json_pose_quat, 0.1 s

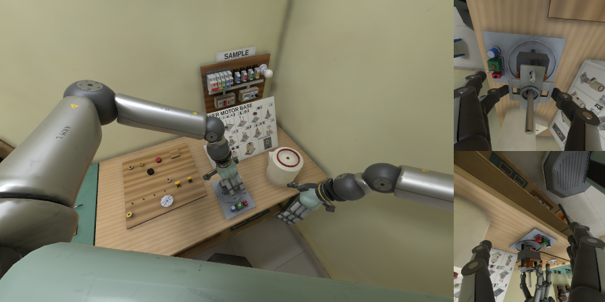R 400 -207 947, 11 46 -88, -97 25 1, 126, tips 0 -75 145, 23 74 147, 0 74 147, -23 74 146. L 475 31 943, 8 -18 -98, 85 52 -3, 68, tips 0 45 145, 23 -78 145, 0 -40 147, -23 -78 145. Base. Head 7 51. Camera 131 7 1568, 62 7 -78, 11 -99 0
{"right": {"position": [0.400, -0.207, 0.947], "rotation": [0.192, -0.593, 0.767, 0.152], "gripper": 0.126, "thumb": [0.000, -0.075, 0.145], "index": [0.023, 0.074, 0.147], "middle": [0.000, 0.074, 0.147], "ring": [-0.023, 0.074, 0.146]}, "left": {"position": [0.475, 0.031, 0.943], "rotation": [0.078, 0.486, 0.868, -0.061], "gripper": 0.068, "thumb": [0.000, 0.045, 0.145], "index": [0.023, -0.078, 0.145], "middle": [0.000, -0.040, 0.147], "ring": [-0.023, -0.078, 0.145]}, "base": [0.000, 0.000, 0.000], "head": [0.115, 0.890]}

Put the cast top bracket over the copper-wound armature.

{"right": {"rotation": [0.191, -0.593, 0.767, 0.152], "thumb": [0.000, -0.076, 0.145], "middle": [0.000, 0.074, 0.146]}, "left": {"middle": [0.000, -0.041, 0.146]}}
